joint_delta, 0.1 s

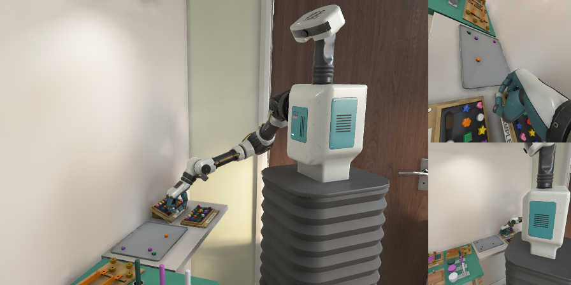R joints -21 54 102 56 -37 -7, 375 -445 869, 4 2 -100, 97 24 4, 3, tips 17 33 107, 18 58 108, 7 43 70, -10 41 62, -22 40 56. Torso joints 453. Base. Camera 674 881 1445, -33 -92 -19, -94 34 0

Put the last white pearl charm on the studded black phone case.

R499501500500502501497t500502499i500498499m500500500r500500500l500500500 B500500458
